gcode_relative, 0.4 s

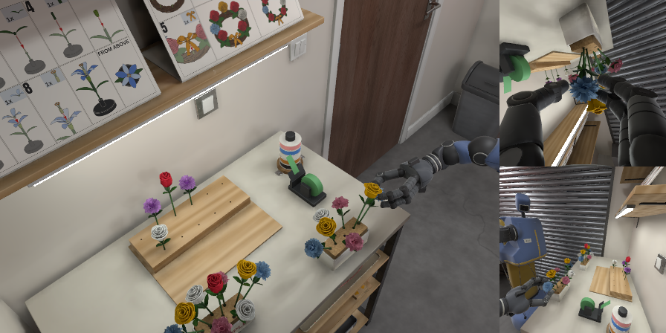R 727 -329 155, 10 97 -22, -92 17 35, 49, tips 0 -36 177, 15 36 178, -15 35 178. Base. Camera 176 380 1156, 62 -31 -72, -50 -86 -6

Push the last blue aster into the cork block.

G91 G1 X-1.5 Y-24.8 Z10.0 A0.0 B0.0 C0.0 S60.3
M100 (thumb) 0.0 -5.9 0.2
M100 (index) 0.0 3.3 0.1
M100 (middle) 0.0 5.4 0.1
